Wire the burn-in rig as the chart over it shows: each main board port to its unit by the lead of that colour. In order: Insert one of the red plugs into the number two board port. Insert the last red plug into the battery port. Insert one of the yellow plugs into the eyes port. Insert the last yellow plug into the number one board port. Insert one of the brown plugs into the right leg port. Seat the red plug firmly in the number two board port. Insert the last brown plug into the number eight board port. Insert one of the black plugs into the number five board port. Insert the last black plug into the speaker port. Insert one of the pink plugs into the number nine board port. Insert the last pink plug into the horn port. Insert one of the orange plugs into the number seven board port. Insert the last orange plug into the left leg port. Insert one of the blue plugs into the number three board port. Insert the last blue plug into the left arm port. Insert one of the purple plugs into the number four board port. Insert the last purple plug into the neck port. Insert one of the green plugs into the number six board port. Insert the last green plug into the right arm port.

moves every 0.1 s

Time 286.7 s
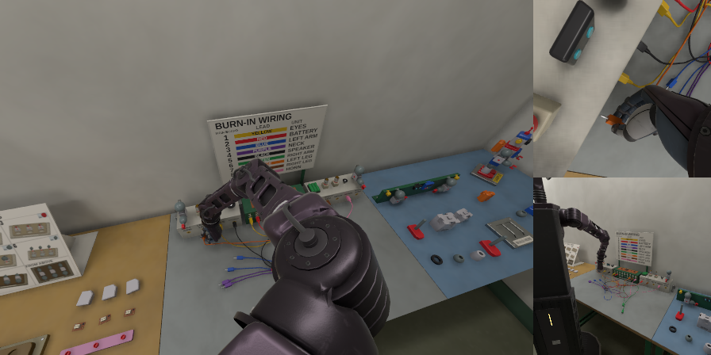C546 R437687345428568489569572492007t512529604i520548605m506549604r491536547l482535543e493591332 E440546

R498503504
R499501505
R499500505
R499500504
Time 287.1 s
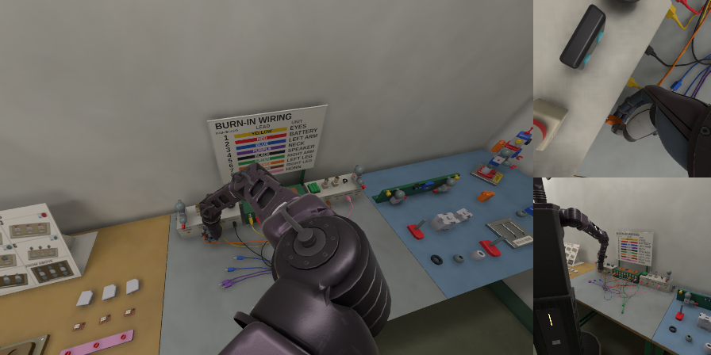C546 R436688347428568489569572493007t512529604i520548605m506549604r491536547l482535543e492593330 E440546

R498499503i499493497
R498498503
R498498504
R498498504t504514496i498492498
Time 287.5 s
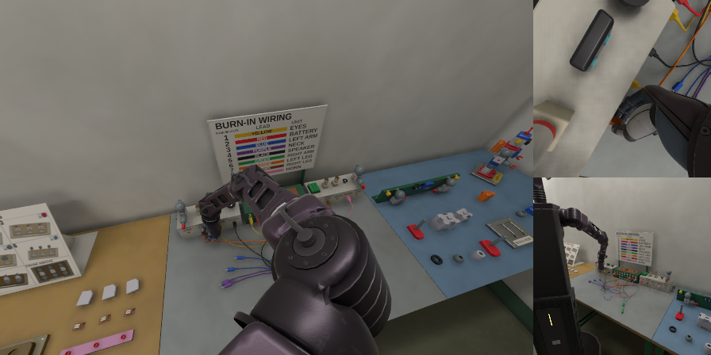C546 R436688348428569489569572493007t512529604i520548605m505549604r491536547l482535543e491593330 E440546

Rt504515495i498491497m499493497
R499499503t504516494i498489496m499492497
hold
R499499502
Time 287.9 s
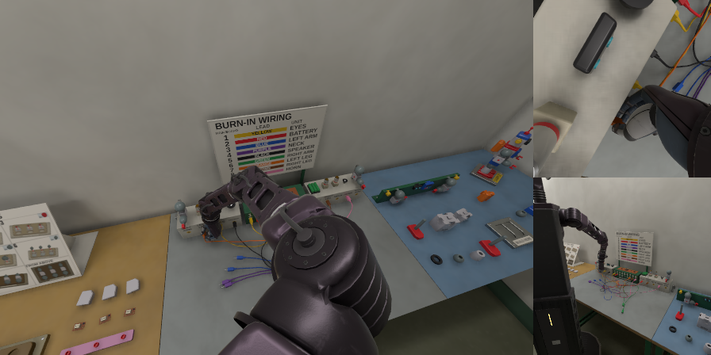C546 R435688349428569489569572493006t512530604i521547606m505549604r491536547l482535543e491594329 E440546

Rt505516494i497490496
Rt506526488i496485494m500487494
R500499500t508536478i494479489m499482489
R500499500
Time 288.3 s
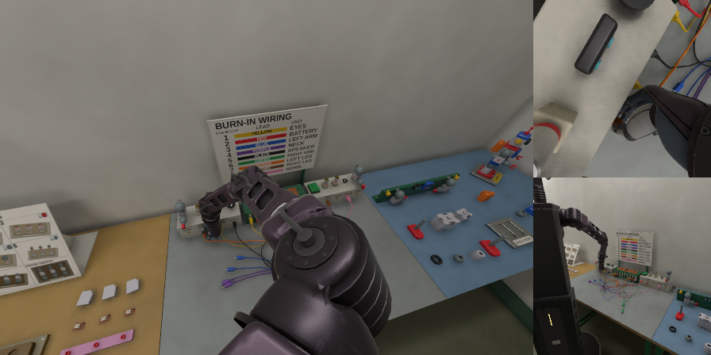C546 R435688349428568489569572493005t512530604i522547606m506549604r491536547l482535543e491594329 E440546

R499498502t506538476i493479489m498482490
R498498504
R497498506i494478489
R496498507
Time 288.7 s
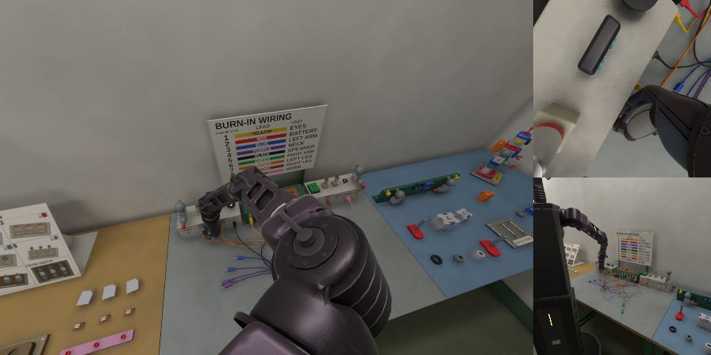C546 R435688350428569488570572493004t511532603i521548606m505549604r491536547l482535543e490594329 E440546

R494498508
R494497509
R495495510
R496495510
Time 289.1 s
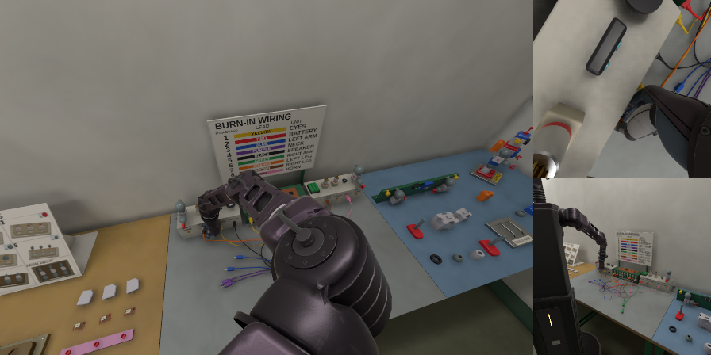C546 R434688351429569488570571493004t510534603i520549606m504551605r491536547l482535543e488595328 E440546

R497497509
R498499506i495475487m499479488
R498500506
hold
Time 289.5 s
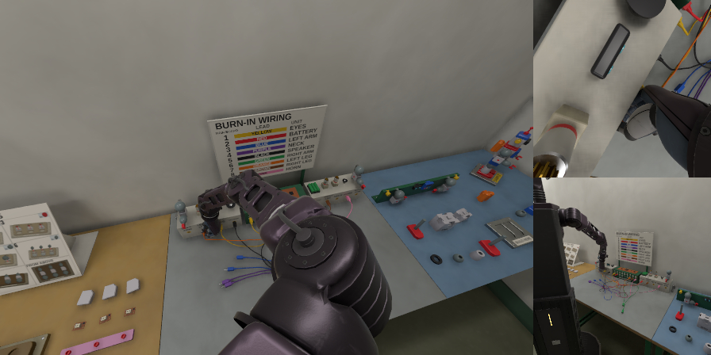C546 R434687352428569488570571493004t510533603i520549606m505551605r491536547l482535543e488595328 E440546

hold
hold
R500500503
R501501500
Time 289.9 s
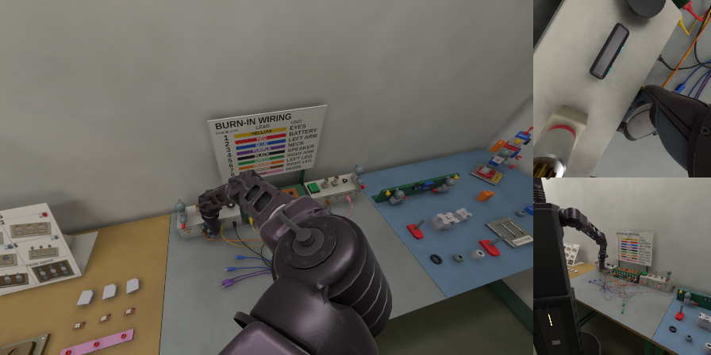C546 R434688352428568489569572493004t510533603i520549606m505550605r491536547l482535543e488595328 E440546

R502501497
R503500495
hold
R502500496
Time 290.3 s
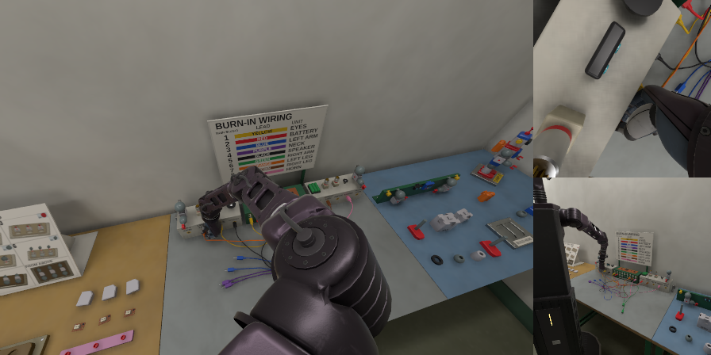C546 R435688350428568489569572493004t511533603i520548606m506550605r491536547l482535543e491594329 E440546

hold
hold
Rt503520491i497488495m499489495
Rt499500500i500499500m500499500
Rt500498500i500502500m500502500
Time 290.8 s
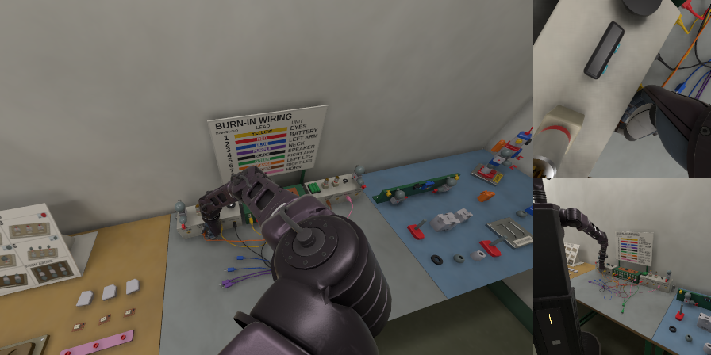C546 R435688350428568489569572493006t511531604i520549606m506550605r491536547l482535543e491594329 E440546

Rt500497500i500504500m500504500
Rt500492500i500511500m500510500r500500501l500500501
Rt501491500i500508499m500507500r500499504l500498504
Rt501494500i500504499m500502500r500499503l500499503
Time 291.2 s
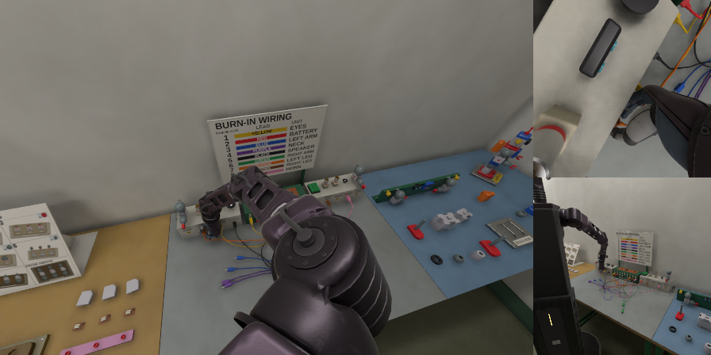C546 R435688350428568489569572493024t512522604i520558606m506559605r491535550l482534545e491594329 E440546

Rt501498500r500499505l501498504
R501498498m499499500l501499503
R504496496i500499500r500499504
R510489491r500500502
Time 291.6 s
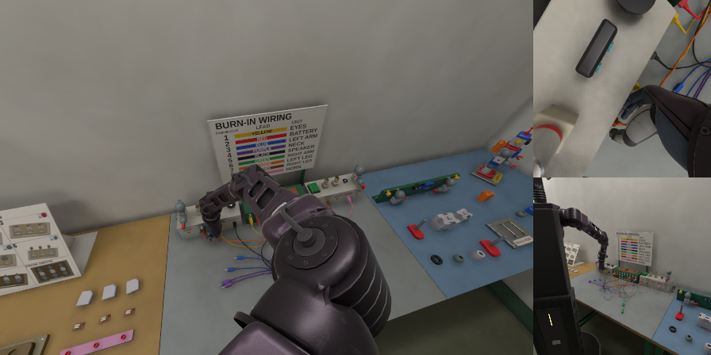C546 R436687349428569489569572493024t512521604i520557605m505557605r491534554l482533549e492593330 E440546

R519480481l500500501
R523473471r500500501l500500501
R523471462
R518473460
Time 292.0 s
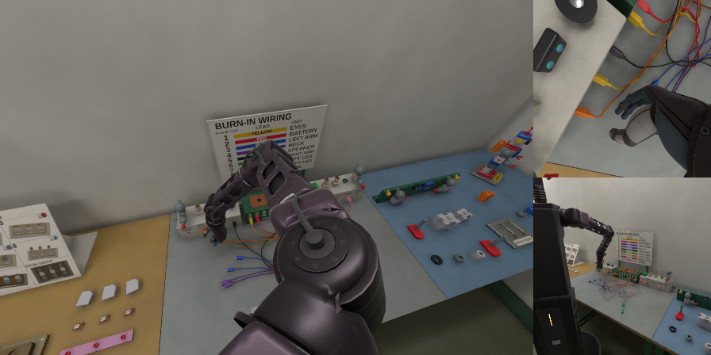C546 R444678338428568490569572493023t512521604i520557605m505557605r491534556l482533550e501581338 E440546

R513477463
R508484474
R503492486
R501498495
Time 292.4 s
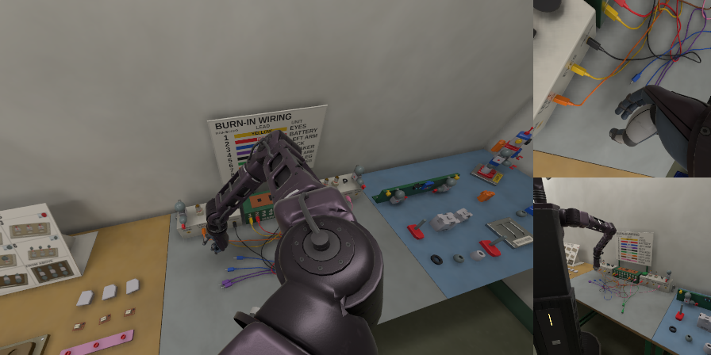C546 R447672330428568490569572493023t512521604i520557605m505557605r491534556l482533550e505576340 E440546

hold
hold
B498498500
B490490500
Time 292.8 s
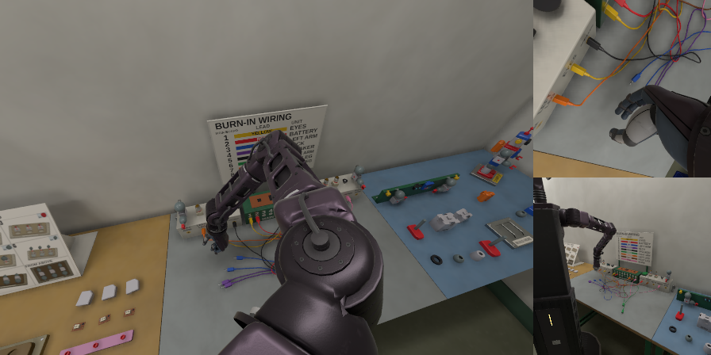C546 R447672330428569489569572493023t512521604i520557605m505557605r491534556l482533550e506576340 E440546

B480480500
B471470500
B463463500
B458458500
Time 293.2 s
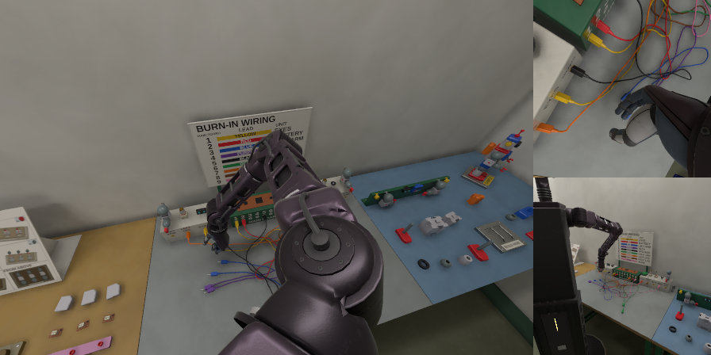C546 R448672330428568489569572493023t512521604i520557605m505557605r491534556l482533550e503576340 E440546

B456456500
B457456500
B461461500
B469468500
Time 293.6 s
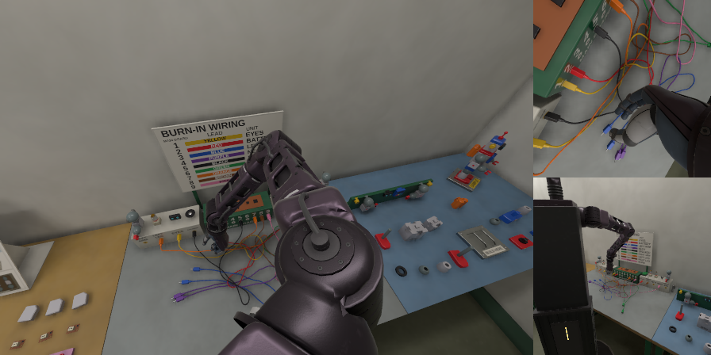C546 R446672329428568489569572493023t512521604i520557605m505557605r491534556l482533550e502576339 E440546

B477477500
B487487500
hold
hold
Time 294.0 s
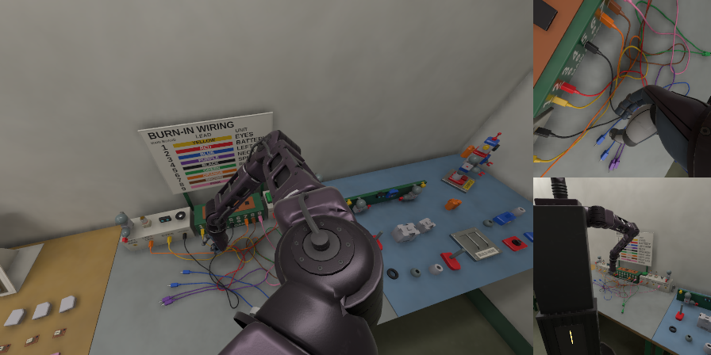C546 R446672329428568489569572493023t512521604i520557605m505557605r491534556l482533550e504576340 E440546

hold
hold
hold
hold
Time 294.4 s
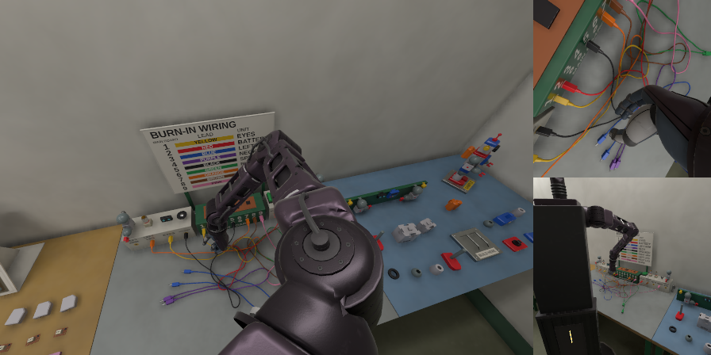C546 R447672330428568489569572493023t512521604i520557605m505557605r491534556l482533550e505576340 E440546

hold
hold
R497500497501493502500
R495500495502486505500
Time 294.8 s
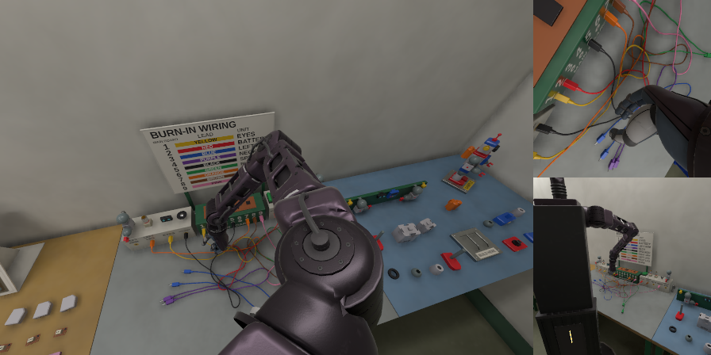C546 R447672329428568488569572495023t512521604i520557605m505557605r491534556l482533550e506576340 E440546

R493500493502479507500
R491500492503475506500
R489500491503472504500
R488499491504471501500
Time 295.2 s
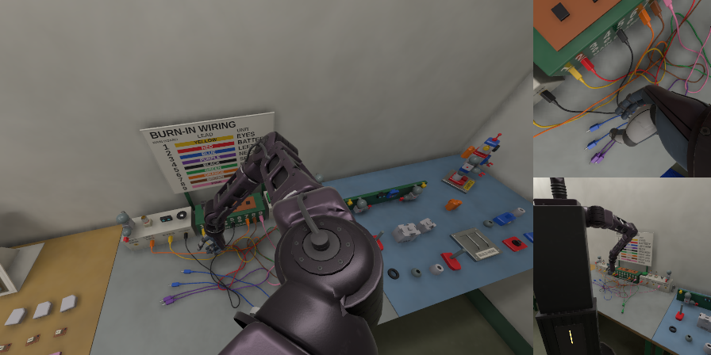C546 R443672326432563464560577522023t512521604i520557605m505557605r491534556l482533550e504577340 E440546

R488499491505471498500
R487499491507472496500
R487498490509473495500e473495495
R488498490511474494500e470496493
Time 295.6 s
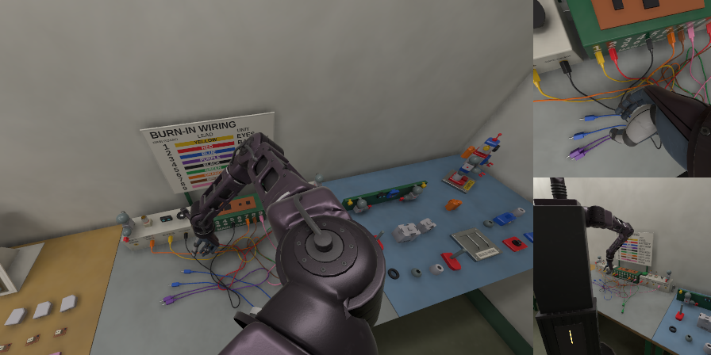C546 R439672322452571448550571550023t512521604i520557605m505557605r491534556l482533550e495576338 E440546

R488498489514474493500e474499492
R488499489516475493500e477501491
R489499488518476494500e474503489
R489499488520476496500e476506488
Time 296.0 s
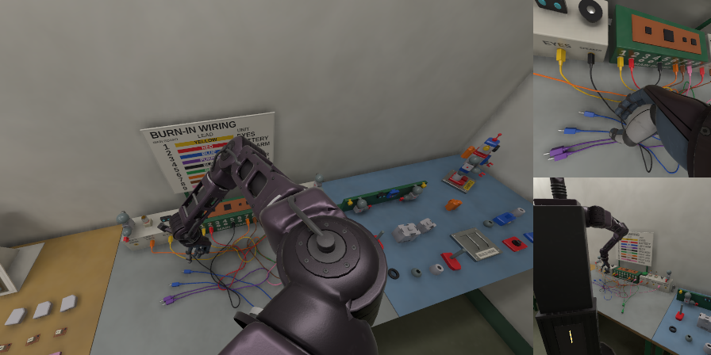C546 R436672319474583451536555575023t512521604i520557605m505557605r491534556l482533550e485576335 E440546

R489501488523477497500e476507486
R490504487525479497500
R490506487527481498500
R491510487527483500500
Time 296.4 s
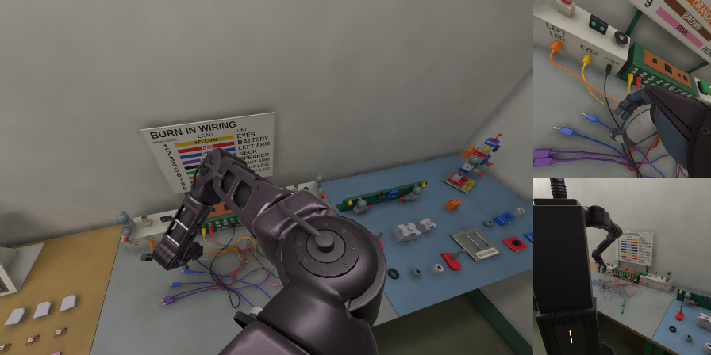C546 R432674315489596475513526596023t512521604i520557605m505557605r491534556l482533550e475579328 E440546

R493516488523486501500
R495520491518490502500
R497515494511495501500
R499507497505498501500
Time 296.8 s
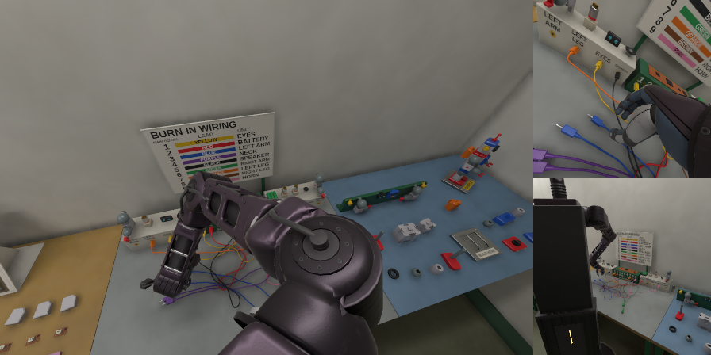C546 R430681313490599499498501600023t512521604i520557605m505557605r491534556l482533550e467587319 E440546

hold
hold
hold
R495509502500502500500t500499500i500502500m500501500
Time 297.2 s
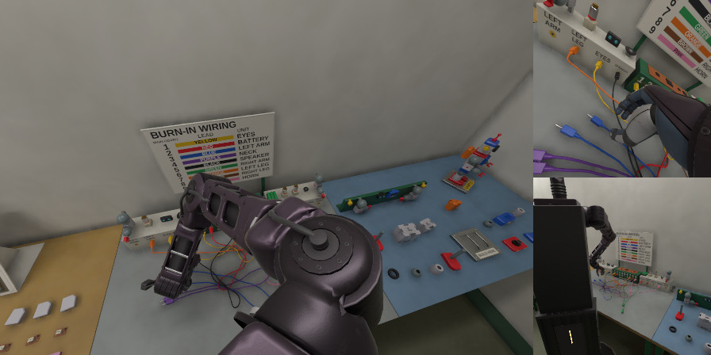C546 R430681313490599500498500600024t512521604i520557605m505557605r491534556l482533550e467587319 E440546

R490519505500504500500
R489531506500504500500
R490536504500503500500
R494530502
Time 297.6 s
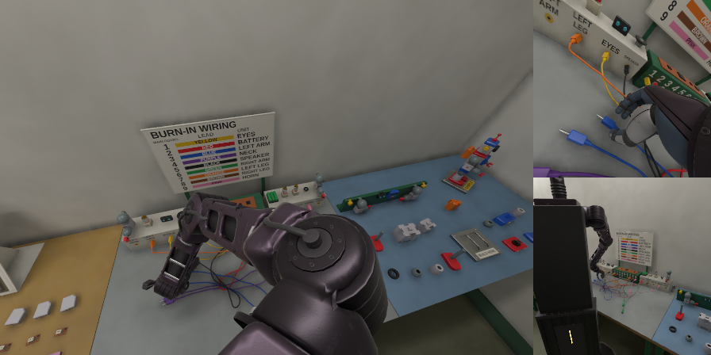C546 R426694315490600500502500600026t512520604i520559605m505558605r491534556l482533550e466595312 E440546

R498520500
R500509500
hold
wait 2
Rt501504501i500494500m500496501
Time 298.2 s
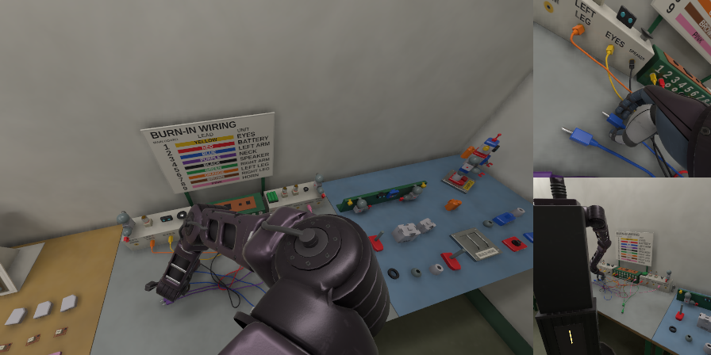C546 R425697316490599500502500600026t512520604i520559605m505558605r491534556l482533550e466600307 E440546

hold
Rt500505500i500494500m500495500
Rt500506500i500494500m500494500
Rt500505500i500494500m500495500
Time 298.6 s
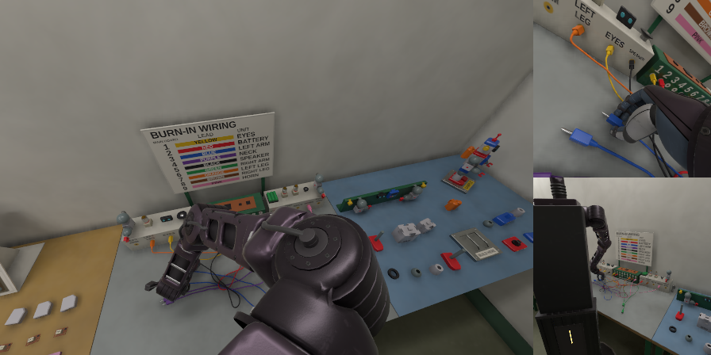C546 R425697316490599500502500600016t513525605i520552606m505553605r491534556l482533550e466600308 E440546

Rt500505500i499494500m500495500
Rt500501500i499498500m500495500
Rt500503499i499497499m500499500
Rt501510497i499494498m500497498r500500499
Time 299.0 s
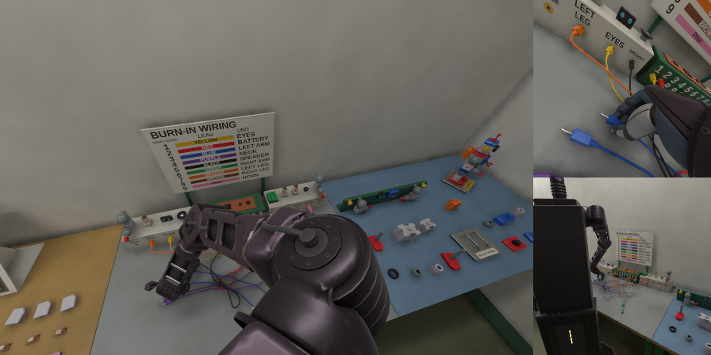C546 R425697316490599500502500600009t512527605i520548606m505549606r491534556l482533550e466600308 E440546

Rt502517494i499492497m500495497r500500497l500500498
Rt502521492i498490496m500492496l501500498
hold
R500496499t502519493r500500498l501501498
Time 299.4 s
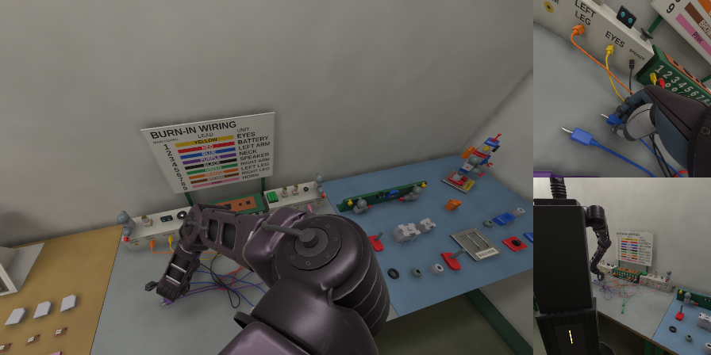C546 R425697316490599500502500600007t512529604i520548606m506549605r491534553l482533548e466600308 E440546

R500488499500501500500t502516495i498491497m499493497r500500498
R503472501498506500500t502514496i499493498m499494498r500500498l500500498
R509454503493513499500r500500498l500500498
R515449506488521499500t503515495i498491497m500493497r500500498
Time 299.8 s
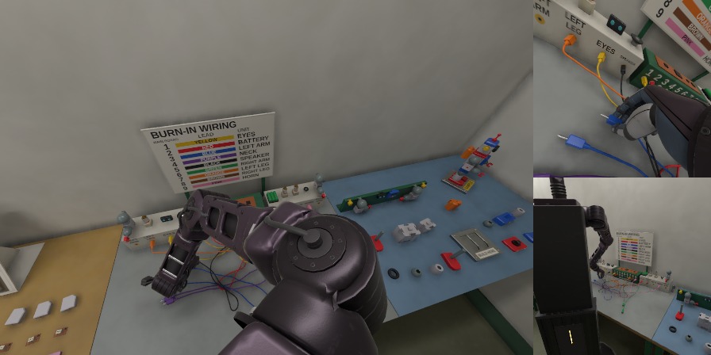C546 R426690316490599499507502600007t512529605i521548606m505549605r491534551l482534546e467592315 E440546

R519456507484526500500t503517494i497490496m500492496r500501498l500500498
R521470507483529502500t503518493m500491496r500501498l500501498
R522479507483530503500
R522488507483530504500i498490496r500501499
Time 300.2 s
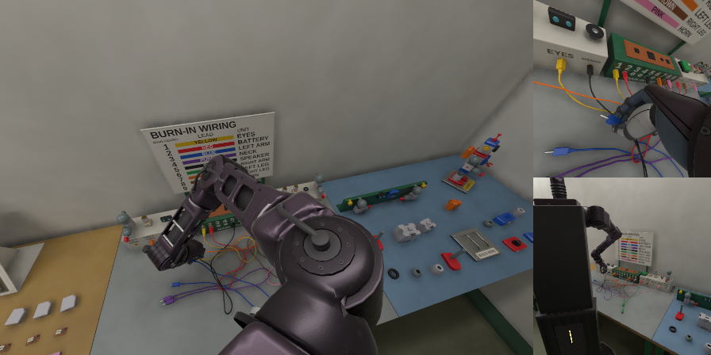C546 R434674318483597481544525586006t512530605i520548606m506549605r492535548l482534543e476582328 E440546

R522493507484530506500r500501499
R523497507485529508500
R524500506486529510500t503515494i498491496m499492496r500501499
R524502506487528512500t503512496i498492497m499494497
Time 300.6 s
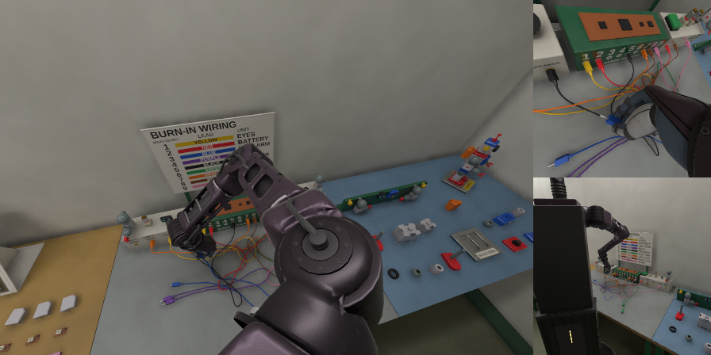C546 R442673321464589472569546556006t512530605i521547606m506549605r492536547l482535543e491581335 E440546

R525504506488528513500
R526509506490528514500t503515495m499493497
R528516507491528515500t503517494i498491496m500493496
R526523510494525514500t503518493i498490496m500492496
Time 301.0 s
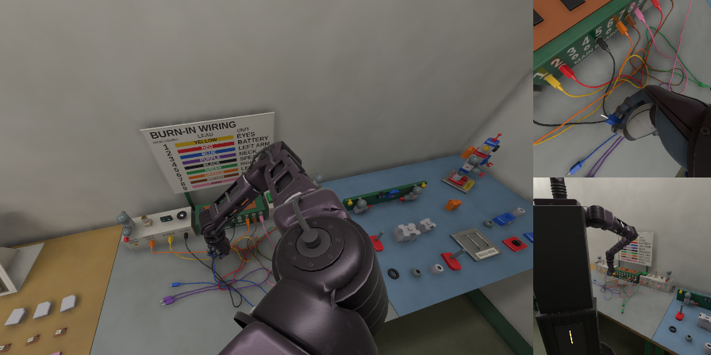C546 R451676324438576479573565520006t512529605i521548606m505549605r492536547l482535543e508583338 E440546

R520528515496519511500
R512524514498512507500
R505514509
R501504502
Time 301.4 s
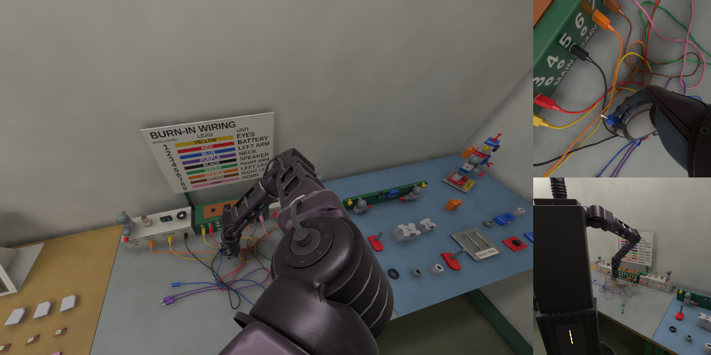C546 R456684329427568489568573503006t512530604i521547606m505549605r492536547l482535543e514587337 E440546

Rt503513496i497493498m499494498
hold
Ri498492497
Ri498491496m500495497
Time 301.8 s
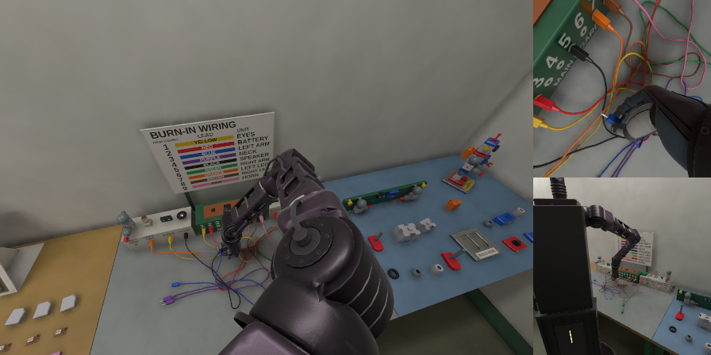C546 R457684329427568489568573504006t513529605i520548606m505548605r492536547l482535543e514587337 E440546

R499499503
R495500515
R492500527
R491500534499500500500
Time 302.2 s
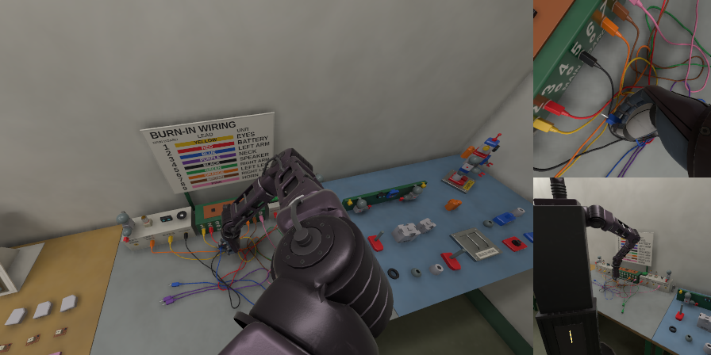C546 R456685333427568489568573503007t513529605i520548606m505548605r492536547l482535543e513586337 E440546

R491499533t501514495m500495498
R492499528t501516494i498490497m500494498
R494499520t502518493i498489496m500493497
R498500510
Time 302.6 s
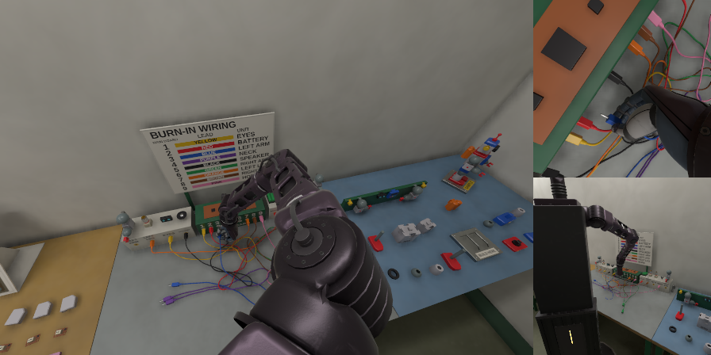C546 R452684346427568488568573503006t512530604i520548606m505549605r492536547l482535543e510587336 E440546

Rt502512496i498492497m500494497
R500500499501501501500
hold
hold
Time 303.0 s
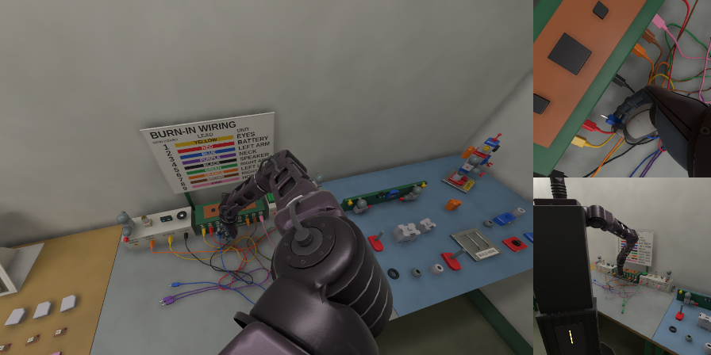C546 R452685347427567489567574503006t512529605i520548606m505549605r492536547l482535543e510587336 E440546

R500503502498501499500
R499507505496502498500
R498508505496503498500
R498506504497502499500
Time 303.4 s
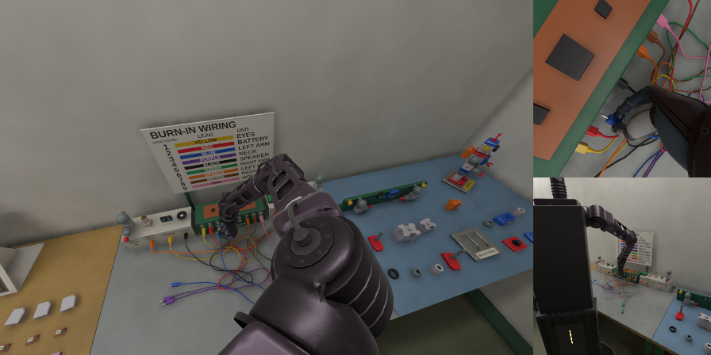C546 R452687349428568488569573498006t512529605i520548606m505549605r492536547l482535543e508590335 E440546

R499503504499501499500
R499500505
R498499505t502514495
R498499504
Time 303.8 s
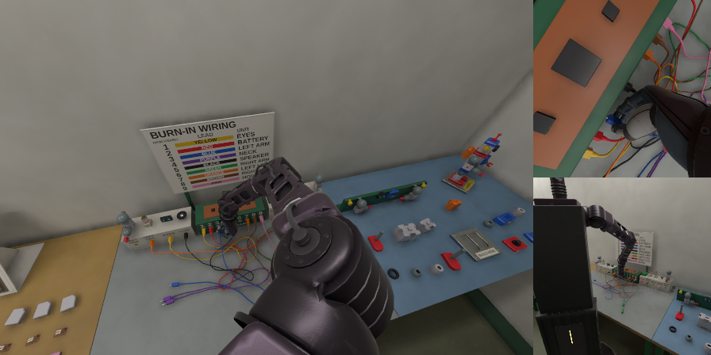C546 R451688350428568488569572497006t512529605i520548606m505549605r492536547l482535543e506591334 E440546

R498499504
R499499503
R499499504
R499499504t502515495i498491497m499493497
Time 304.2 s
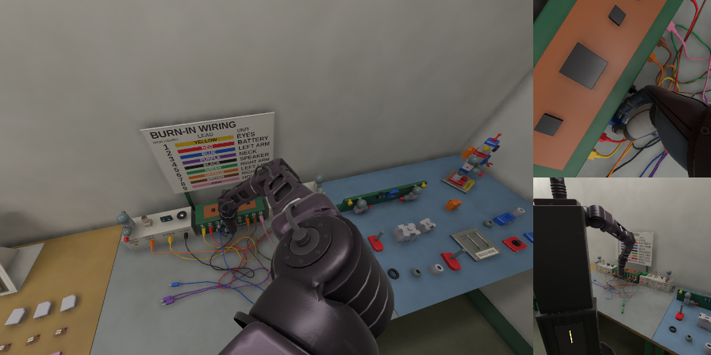C546 R451688352428569488569572497006t512530604i520548606m505549605r492536547l482535543e505592334 E440546

Rt503517494i498490496m499492496
Rt504518493i498489496m500491496
hold
hold
